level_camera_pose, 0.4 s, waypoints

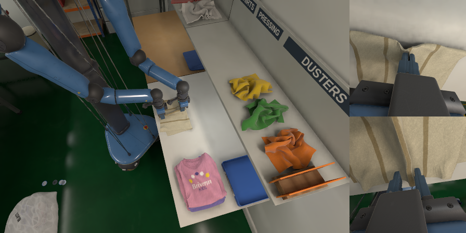R -115 967 588, 5 100 1, 25 0 -97, 30. L 22 953 627, 0 100 0, 25 0 -97, 2. Base. Camera 1002, -3 86 51, 100 3 0
R471742397505600501525500403030 L505738407500600500525500403002 B500500500

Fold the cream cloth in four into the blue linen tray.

R471738396 L505738407500600500525500403000
